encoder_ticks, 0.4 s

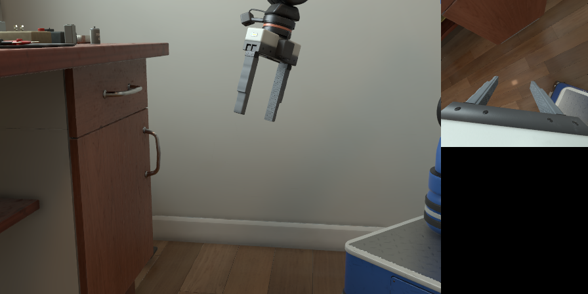R joints -75 9 118 2 37 65, 424 537 636, 5 28 -96, 15 -95 -27, 90. Camera -429 1228 794, 80 -56 -21, -57 -82 -1
1191,2150,3393,2073,2464,2790,90

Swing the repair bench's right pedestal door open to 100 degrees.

1285,2147,3494,2088,2221,2609,90
